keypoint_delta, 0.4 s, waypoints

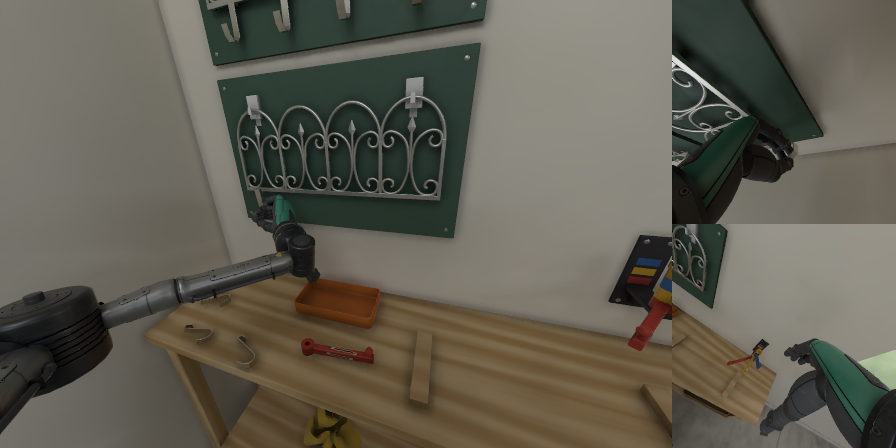R 441 -95 96, 0 100 0, 35 0 94, 96, tips 15 -12 123, 21 106 124, 4 106 125, -13 107 122, -28 104 102. L -209 232 582, -89 7 45, -39 37 -84, 0, tips 15 -40 124, 24 -54 125, 7 -53 125, -10 -43 56, -22 -42 51. Base. Head 21 14. Camera 468, -3 41 91, 100 7 0

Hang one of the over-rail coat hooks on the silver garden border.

R500500500 L501498507496477496501473503t501485495i498506498m499508496r500500500l501502501 B500500500 E500500
